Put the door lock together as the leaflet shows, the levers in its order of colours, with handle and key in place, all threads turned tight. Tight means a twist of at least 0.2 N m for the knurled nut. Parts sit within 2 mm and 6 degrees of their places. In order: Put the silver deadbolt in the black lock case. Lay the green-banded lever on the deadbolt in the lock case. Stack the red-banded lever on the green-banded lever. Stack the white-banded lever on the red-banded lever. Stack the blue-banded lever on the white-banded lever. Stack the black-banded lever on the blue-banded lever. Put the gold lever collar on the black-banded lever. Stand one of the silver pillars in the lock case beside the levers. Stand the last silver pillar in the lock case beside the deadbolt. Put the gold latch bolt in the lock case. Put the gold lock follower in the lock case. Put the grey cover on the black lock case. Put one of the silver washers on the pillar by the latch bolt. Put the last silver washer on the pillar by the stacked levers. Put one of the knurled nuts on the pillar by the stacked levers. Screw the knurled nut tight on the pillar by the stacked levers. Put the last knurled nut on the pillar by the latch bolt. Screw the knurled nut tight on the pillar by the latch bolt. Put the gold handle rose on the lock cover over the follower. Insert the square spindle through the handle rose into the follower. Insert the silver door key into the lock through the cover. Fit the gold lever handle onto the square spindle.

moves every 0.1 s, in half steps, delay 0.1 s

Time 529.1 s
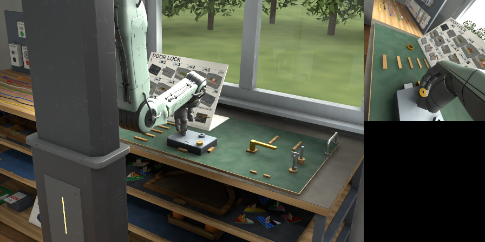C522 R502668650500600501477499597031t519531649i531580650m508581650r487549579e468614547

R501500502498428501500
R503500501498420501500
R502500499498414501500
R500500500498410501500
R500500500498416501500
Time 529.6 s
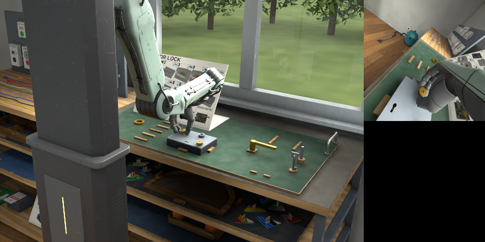C522 R502668650500600501417499555030t519531649i531580650m508581650r487549579e481609564

R500500500498450501500
hold
hold
hold
R500500500
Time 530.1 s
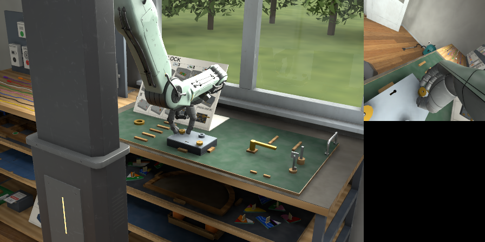C522 R502668650499600500404499527030t519531649i531580650m508581650r487549579e487604574

Ri499499500m500499500
Rt500503500i499495500m500496500
Rt500504500i500494500m500494500
R499500498500502500500t500505500i500494500m500494500
R500500500500506500500t500504500i500494500m500494500
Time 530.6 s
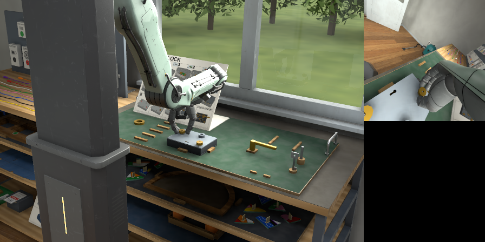C522 R502668650499600500404499528023t520534649i531575650m508576650r487549579e487604575

R500500500500512500500t500499500i500494500m500494500
R500500500500522500500i500499500m500494500
R500502500499544498500m500494500
R502502499501572497500t501506499i499495498m500498498
R502502499502586499500t501513497i499491497m499496497r500500497
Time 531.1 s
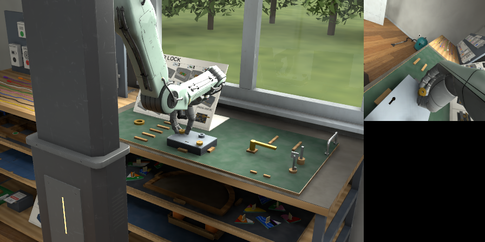C522 R502668650500600499415500553019t519533649i531573651m508569651r487549579e484607569

R501502497500584500500t502519495i498488497m499493496r500500496
R499500498500580500500t503519495m499492496
R499500498502574499500r500500497
R499500498502566499500t505518495r500500497
R499502498501562497500i498490496r500500497
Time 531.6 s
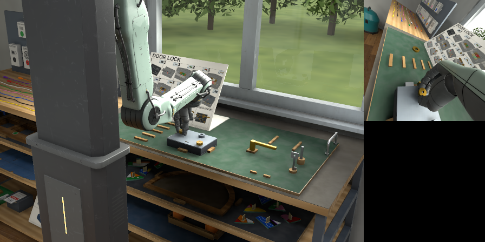C522 R503668650499600500474500597015t517536648i531571651m508569649r487549575e471613550

R498502501501558497500t506518495r500501497
R498500501501556497500r500501497
R497500499500554500500
R498500501500552500500m500493497r500501497
R496500502499550498500
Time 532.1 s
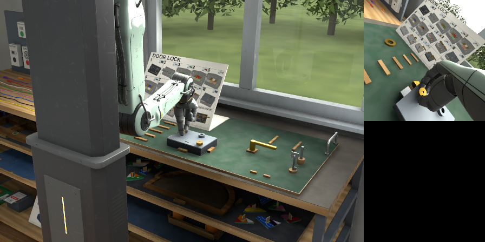C522 R503668650499600500523500597015t517536648i531571650m508569649r487550571e464614541

R496500502499550498500
R496500502500552500500t506518495r500501498
R496500502500554500500
R495500503499554498500
R495500503499556498500
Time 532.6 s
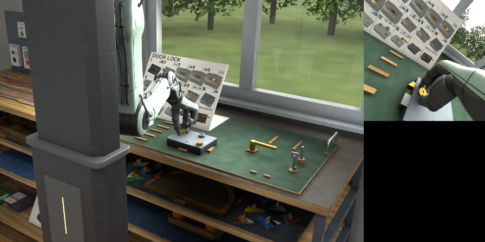C522 R503668649500600501570500571015t517536648i531571650m508569649r487551567e464614540

R496500505499560498500
R496500505500564500500
R496500505500570500500t507518495
R498500505498576501500
R498500505498580501500
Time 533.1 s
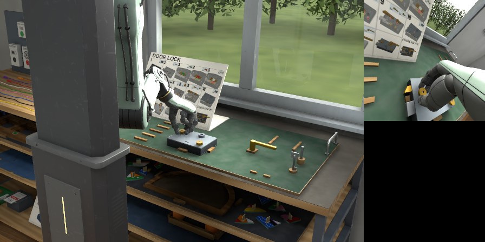C522 R503668649500600501598500518015t517536648i531571650m508570650r487551567e464613551

R497500506497584499500
R497500508497586499500
R499500507498584501500
R499498507498556501500
Rt508518495i498489496
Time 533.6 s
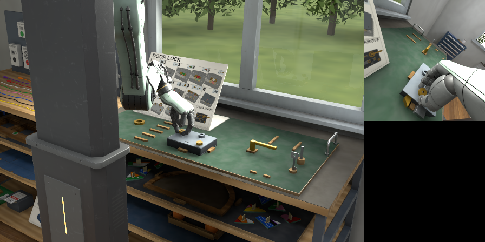C522 R502668649501600500583500445015t517536648i531571650m508570650r487551567e466607575

hold
hold
Rt504510498i499493498m500495498
Rt500501500i500499500m500499500
R501500506500496500500t499500500i500501500m500501500
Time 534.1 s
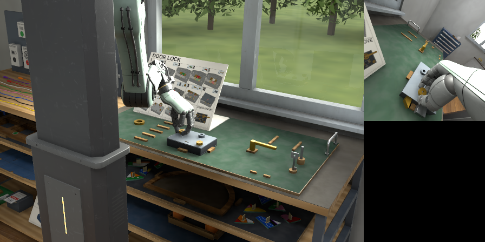C522 R502668649501600500581499442016t518536648i531571650m508570650r487551567e467606578

R501500506500494500500t500499500
R501500506500490500500i500501500m500501500
R500500504500480500500t501499500i500501500m500501500
R499500503501452502500t501496499i500505499m500504499
R499500503501424502500t501494500i499510499m500510499r500498505
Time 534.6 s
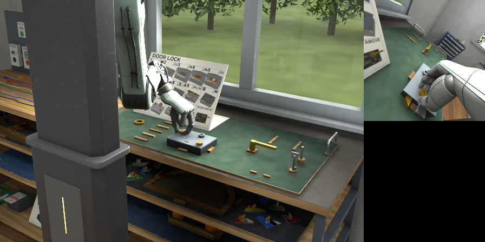C522 R503668650500600500588499453021t517534649i531574651m508574651r487551567e466607576

R498500501500414500500t502496500m500510499r500497508
R499500498502416499500t502499500i500504500r500497508
R501500497502420499500t501502500m500501500r500499507
R502500499502426499500i500498500m500498500r500500505
R500500500500430500500
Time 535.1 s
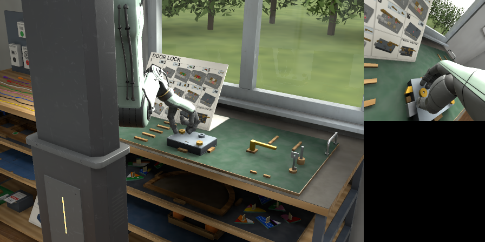C522 R502668650500600500598500521034t519530648i531582650m508584649r487548576e465613554

R499502498500434500500
R499502498502440499500r500500501
R500500500503446501500
R500500500501448502500
R502502499500448500500
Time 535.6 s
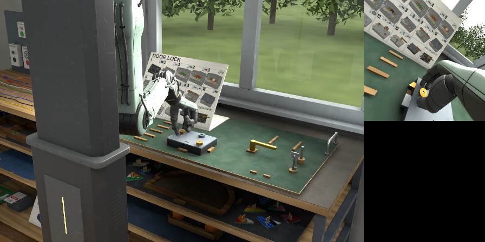C522 R502668650500600500564500577031t519531648i530580650m508581649r487548580e464614541

R502502499500450500500
R500500500501450502500
R500500500501450502500
R500500500500448500500
R500500500500446500500
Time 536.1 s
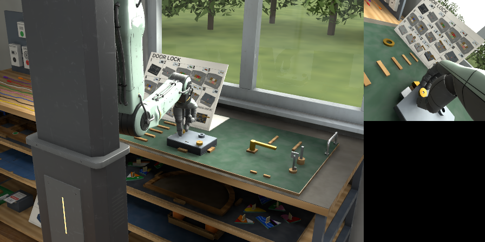C522 R502668650500600500526500597031t519531648i530580650m508581649r487548580e464614541

R502500499500448500500
R503500501500446500500
R500502500500440500500
R500500500498434501500
R500500500498430501500
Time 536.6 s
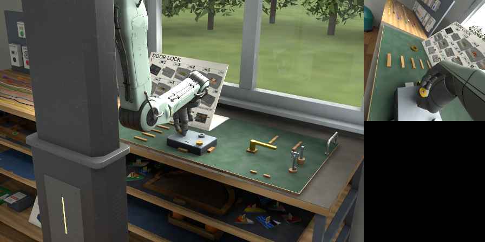C522 R502668650500600501467499594030t519532648i530580650m508581649r487548580e470613549

R503500501498422501500
R503500501498414501500
R501500502498410501500
R500500500498412501500
R500500500498442501500
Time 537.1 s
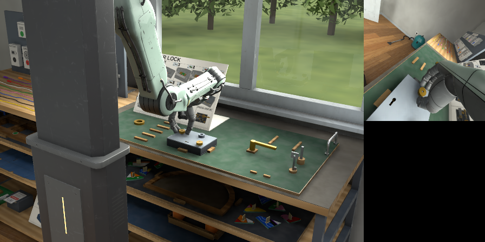C522 R502668650500600501414500551030t519532648i530580650m508581649r487548580e483608567

hold
hold
hold
hold
R500500500
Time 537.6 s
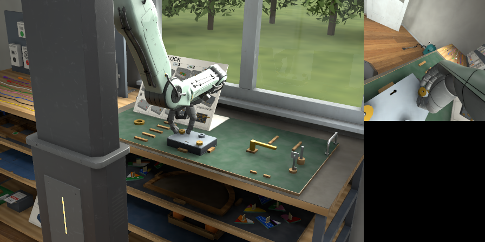C522 R502668650499600500404499527030t519532648i530580650m508581649r487548580e487604575

Rt500502500i500498500m500498500
R500502500t500504500i500496500m500496500
R500502500500502500500
R500502500500506500500t500503500i500496500m500496500
R500502500500510500500t500503500i500496500m500496500
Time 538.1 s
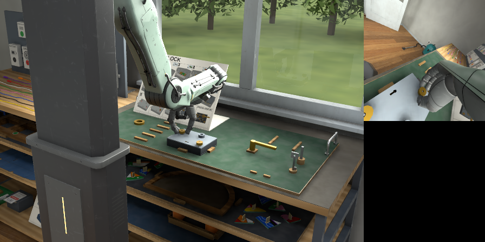C522 R502668650500600500404500528024t519534648i530577650m508578649r487548580e487604575

R500502500500518500500t500503500i500496500m500496500
R500502500500538500500t501504500i500501500m500496500
R499502498500566500500t501499500m500496500
R499502498500584500500m500496500
R496502497500586500500m500496500
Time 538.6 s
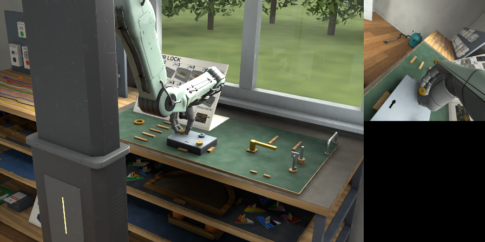C522 R503668650500600500422500563020t518535649i531576650m508572650r487548580e482608566

R496502497502582499500m500496500
R499502498502574499500t502506499i500498499m500499499
R500502500502566499500t502513497i499495499m500496498r500501497
R500502500502564499500t502519495i499492498m499493496r500500496
R498500501502560499500
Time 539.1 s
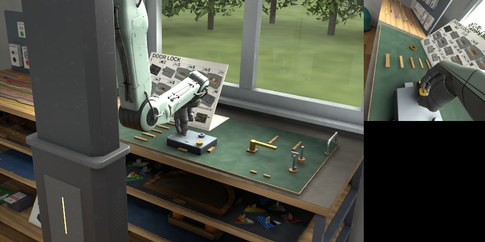C522 R503668650500600500476500597019t518535648i530575649m508570650r487548579e470613549

R498500501502556499500t503517495m499492496r500500497
R499500503502552499500r500500497
R497500504502552499500r500500497
R497500504502552499500r500501497
R499500503502552499500m500492497r500501497
